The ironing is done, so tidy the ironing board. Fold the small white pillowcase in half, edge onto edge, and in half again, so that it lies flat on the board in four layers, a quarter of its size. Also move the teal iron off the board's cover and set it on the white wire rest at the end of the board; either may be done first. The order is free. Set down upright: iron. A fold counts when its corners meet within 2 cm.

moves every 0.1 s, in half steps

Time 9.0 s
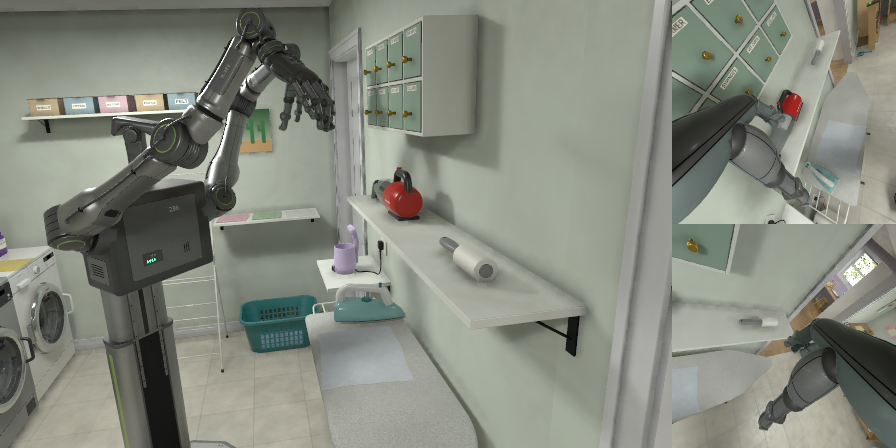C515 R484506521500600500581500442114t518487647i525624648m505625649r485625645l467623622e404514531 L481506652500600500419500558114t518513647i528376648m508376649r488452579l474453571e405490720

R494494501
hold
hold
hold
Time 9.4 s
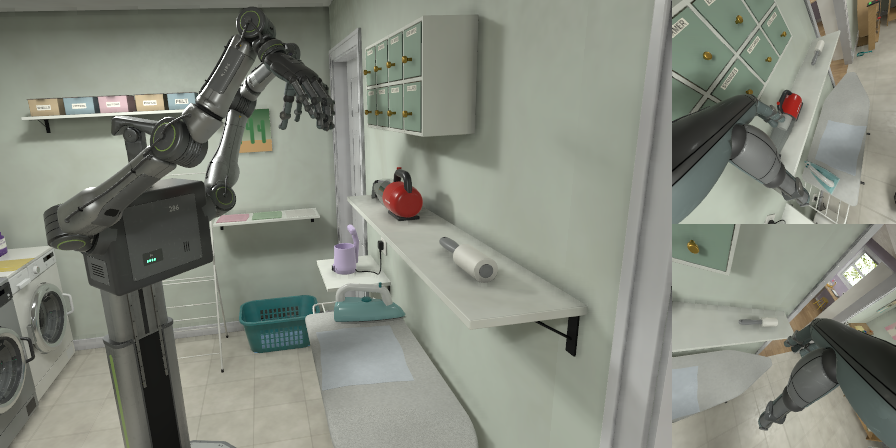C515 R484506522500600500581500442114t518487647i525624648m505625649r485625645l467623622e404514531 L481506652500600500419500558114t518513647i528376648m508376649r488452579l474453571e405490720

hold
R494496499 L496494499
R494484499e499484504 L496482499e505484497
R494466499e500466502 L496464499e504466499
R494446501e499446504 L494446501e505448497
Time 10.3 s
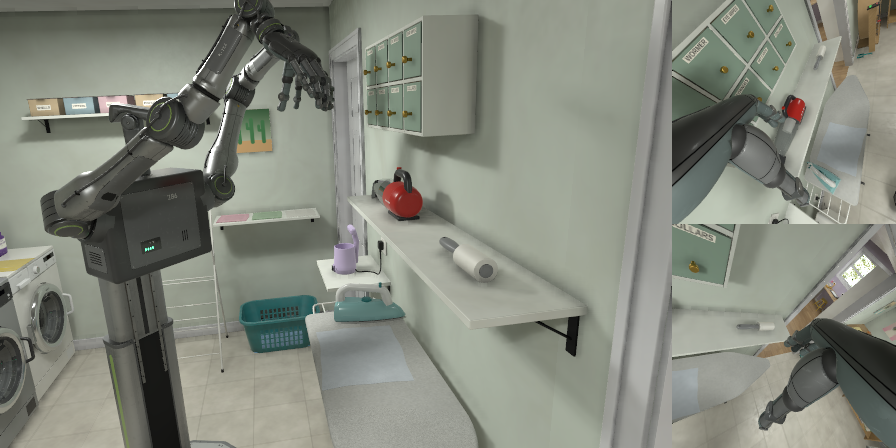C515 R483494522500600500581500442114t518487647i525624648m505625649r485625645l467623622e403501532 L481494653500600500419500558114t518513647i528376648m508376649r488452579l474453571e405478719

R494468499e507472495
Re507490495
L498494500
hold
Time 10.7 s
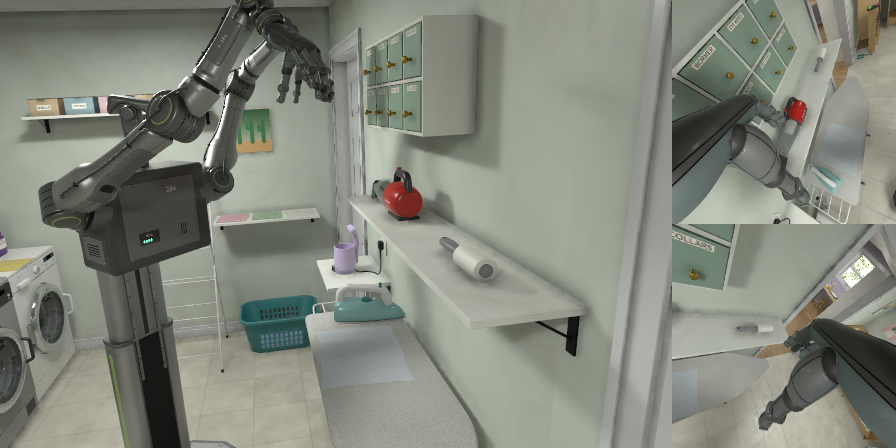C515 R484490521500600500581500442114t518487647i525624648m505625649r485625645l467623622e404498531 L481490652500600500419500558114t518513647i528376648m508376649r488452579l474453571e405474720

hold
hold
hold
L494498499
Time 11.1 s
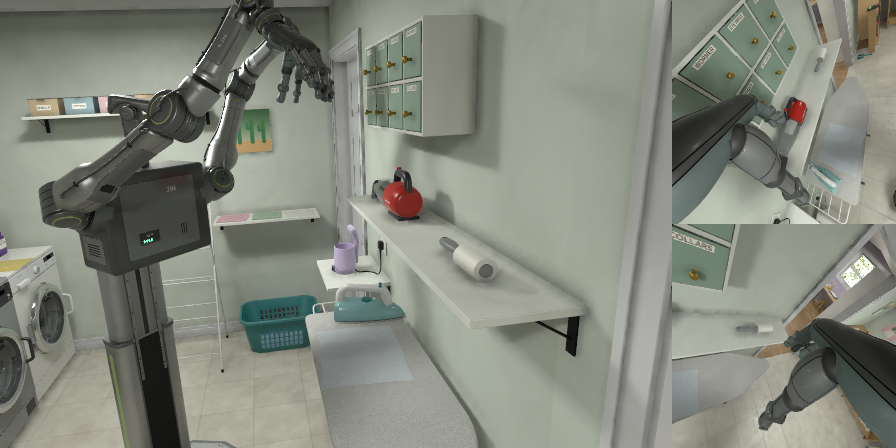C515 R484490522500600500581500442114t518487647i525624648m505625649r485625645l467623622e404498531 L481490653500600500419500558114t518513647i528376648m508376649r488452579l474453571e405474720

R494498499 L498504500500502500500
L504512501500504500500
L507520504500506502500
L511528504500508502500
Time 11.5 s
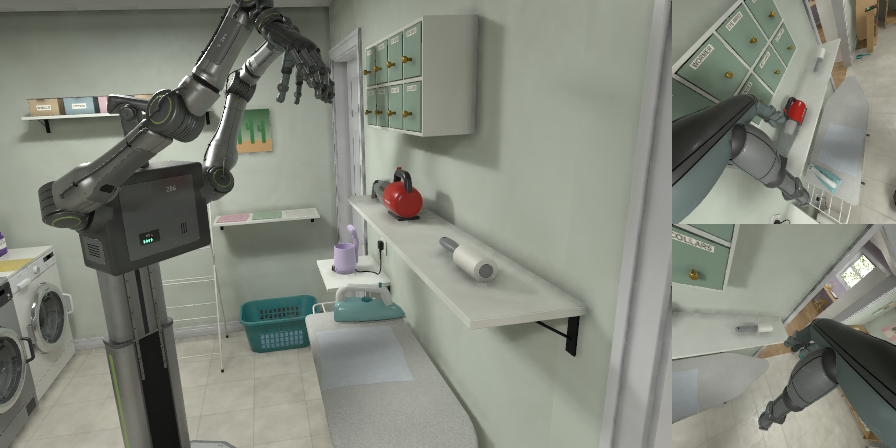C515 R483490521500600500581500442114t518487647i525624648m505625649r485625645l467623622e404498531 L482491653500600500419500559114t518513647i528376648m508376649r488452579l474453571e407475721

L515538505499512504500
L517546505499514504500
L522554504499516504500
L524562503499518504500
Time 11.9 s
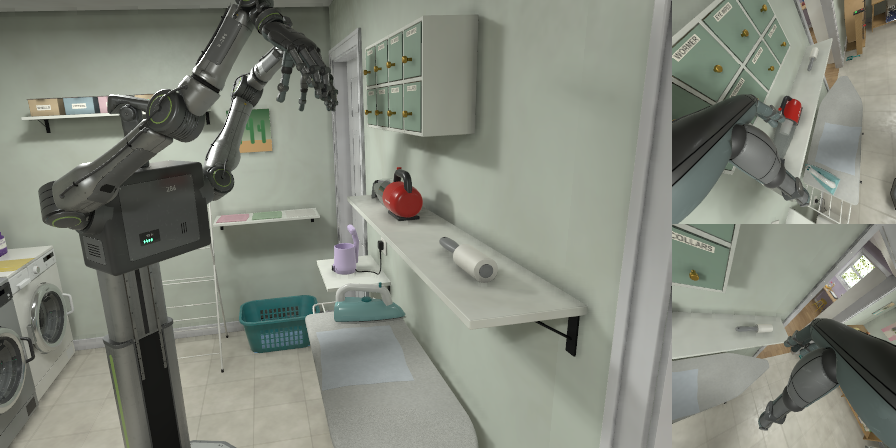C515 R484490522500600500581500442114t518487647i525624648m505625649r485625645l467623622e404498531 L485498654497600499424498565114t518513647i528376648m508376649r488452579l474453571e413480726

L525570499499522504500
L525576495500524502500
L524580491498526502500
L523584488498526502500
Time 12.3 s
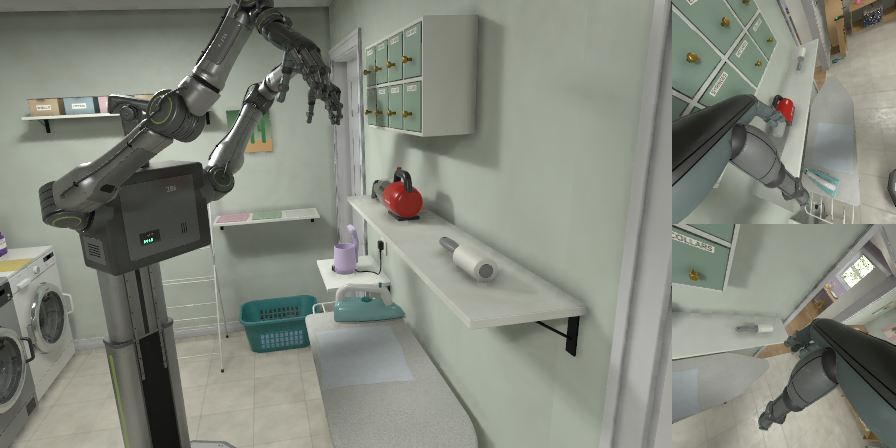C515 R484490521500600500581500442114t518487647i525624648m505625649r485625645l467623622e404498531 L489508653495600499431497572114t518513647i528376648m508376649r488452579l474453571e423489731

L520586483498528502500
L516588479496530501500
L513588474496530501500
L510586469494530501500
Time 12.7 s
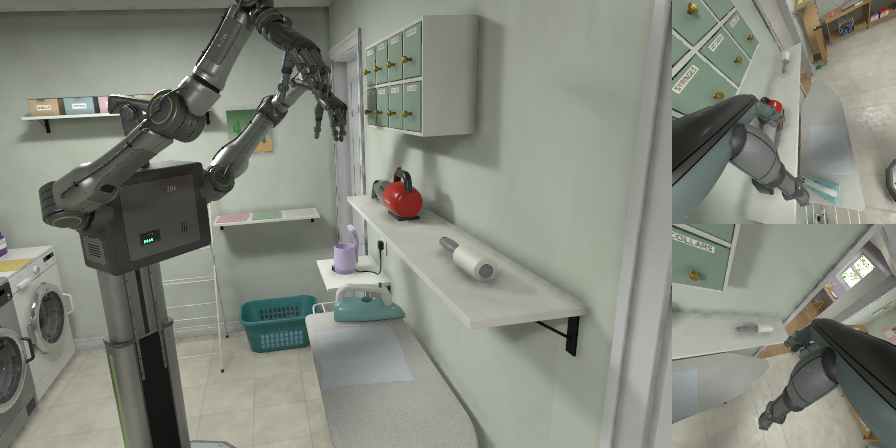C515 R484490521500600500581500442114t518487647i525624648m505625649r485625645l467623622e404498531 L493522651494600499443498582114t518513647i528376648m508376649r488452579l474453571e435502735

L507584467494530499500
L501580464492530498500
L497576463493528496500
L495570462493526496500
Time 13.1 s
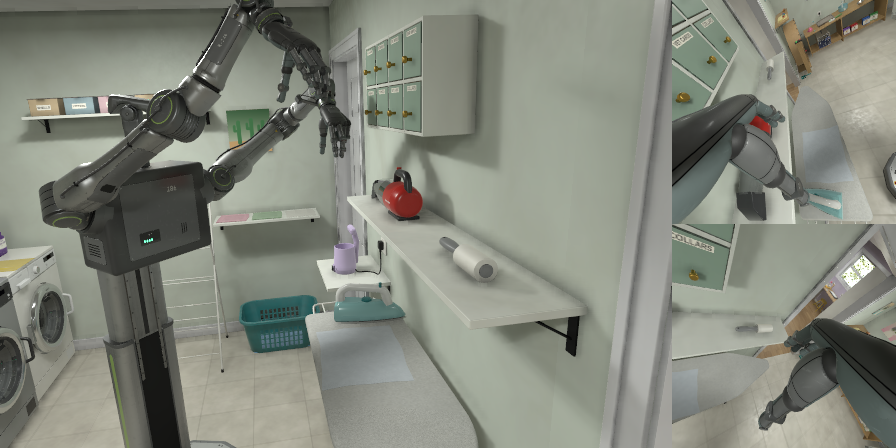C515 R484490521500600500581500442114t518487647i525624648m505625649r485625645l467623622e404498531 L495537645494600496459501591114t518513647i528376648m508376649r488452579l474453571e446515736

L493564464493524496500
L491558465493524496500
L488550467493522496500
L487544471493518496500
